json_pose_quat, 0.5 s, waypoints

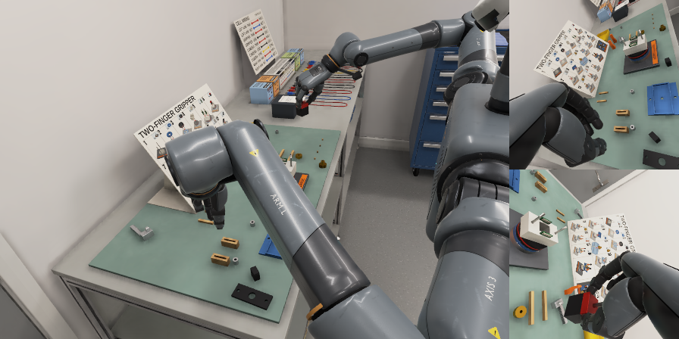R 553 -299 230, 39 -15 -91, 58 81 11, 14, tips 16 26 123, 25 67 125, 6 45 64, -13 42 57. L 482 319 252, 0 0 -100, -70 71 0, 12, tips 17 -32 123, 25 -62 125, 6 -61 124, -13 -40 66. Base. Camera 166 668 660, 45 -70 -55, -87 -48 -9
{"right": {"position": [0.553, -0.299, 0.230], "rotation": [0.213, 0.308, 0.927, -0.013], "gripper": 0.014, "thumb": [0.016, 0.026, 0.123], "index": [0.025, 0.067, 0.125], "middle": [0.006, 0.045, 0.064], "ring": [-0.013, 0.042, 0.057]}, "left": {"position": [0.482, 0.319, 0.252], "rotation": [0.001, -0.379, 0.925, 0.001], "gripper": 0.012, "thumb": [0.017, -0.032, 0.123], "index": [0.025, -0.062, 0.125], "middle": [0.006, -0.061, 0.124], "ring": [-0.013, -0.040, 0.066]}, "base": [0.000, 0.000, 0.000]}

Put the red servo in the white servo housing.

{"right": {"position": [0.551, -0.186, 0.249], "rotation": [0.213, 0.509, 0.832, -0.052], "gripper": 0.000, "thumb": [0.021, 0.042, 0.119], "index": [0.024, 0.052, 0.121], "ring": [-0.013, 0.043, 0.057]}, "left": {"index": [0.025, -0.061, 0.125], "middle": [0.006, -0.060, 0.124]}}
